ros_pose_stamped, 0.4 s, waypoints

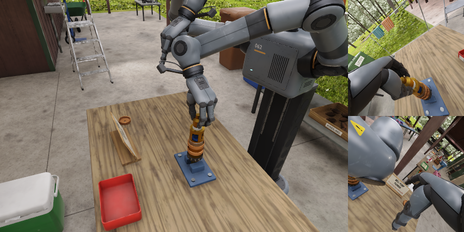R 523 -130 339, 0 0 -100, 100 0 0, 71, tips 17 -13 122, 29 105 124, 6 44 75, -13 40 67. L 584 101 220, 1 0 -100, -1 -100 0, 23, tips 16 -26 124, 25 -67 124, 6 -65 124, -14 -43 56. Base. Camera 947 520 625, -44 -68 -58, -84 54 1
right_pose: {position: {x: 0.5233, y: -0.1299, z: 0.3392}, orientation: {x: 0.707, y: 0.707, z: 0.000, w: 0.000}}
right_gripper: {position: 0.0710}
right_thumb: {thumb_x: 0.0168, thumb_y: -0.0130, thumb_z: 0.1218}
right_index: {index_x: 0.0290, index_y: 0.1049, index_z: 0.1235}
right_middle: {middle_x: 0.0056, middle_y: 0.0441, middle_z: 0.0750}
right_ring: {ring_x: -0.0131, ring_y: 0.0404, ring_z: 0.0668}
left_pose: {position: {x: 0.5842, y: 0.1009, z: 0.2201}, orientation: {x: 1.000, y: -0.003, z: 0.003, w: 0.001}}
left_gripper: {position: 0.0232}
left_thumb: {thumb_x: 0.0162, thumb_y: -0.0262, thumb_z: 0.1236}
left_index: {index_x: 0.0253, index_y: -0.0665, index_z: 0.1244}
left_middle: {middle_x: 0.0056, middle_y: -0.0654, middle_z: 0.1243}
left_ring: {ring_x: -0.0136, ring_y: -0.0433, ring_z: 0.0560}
base: {forward: 0.0000, left: 0.0000, turn_left: 0.000}

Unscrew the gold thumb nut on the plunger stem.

right_pose: {position: {x: 0.5233, y: -0.1298, z: 0.3392}, orientation: {x: 0.707, y: 0.707, z: 0.000, w: 0.000}}
right_gripper: {position: 0.0707}
right_thumb: {thumb_x: 0.0168, thumb_y: -0.0127, thumb_z: 0.1219}
right_index: {index_x: 0.0291, index_y: 0.1049, index_z: 0.1235}
right_middle: {middle_x: 0.0056, middle_y: 0.0435, middle_z: 0.0754}
right_ring: {ring_x: -0.0130, ring_y: 0.0403, ring_z: 0.0670}
left_pose: {position: {x: 0.5850, y: 0.0998, z: 0.2217}, orientation: {x: 0.979, y: 0.203, z: 0.000, w: 0.002}}
left_gripper: {position: 0.0241}
left_thumb: {thumb_x: 0.0163, thumb_y: -0.0257, thumb_z: 0.1237}
left_index: {index_x: 0.0254, index_y: -0.0675, index_z: 0.1240}
left_middle: {middle_x: 0.0056, middle_y: -0.0659, middle_z: 0.1235}
left_ring: {ring_x: -0.0135, ring_y: -0.0434, ring_z: 0.0560}
base: {forward: 0.0001, left: 0.0000, turn_left: 0.000}
